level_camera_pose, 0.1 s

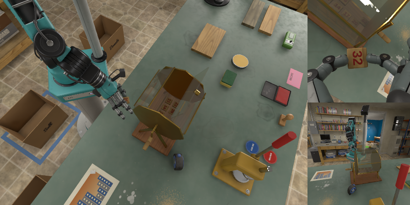R -77 626 299, 63 75 -19, 15 -36 -92, 25, tips 0 -23 108, 19 73 117, 0 17 109, -19 74 117. Camera 875, 4 90 42, 100 -5 0
R481656325563575481515464408025t500500500i500500500m500500500r500500500

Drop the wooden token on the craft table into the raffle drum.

R489646325564572473503463407010t500502499m500495497
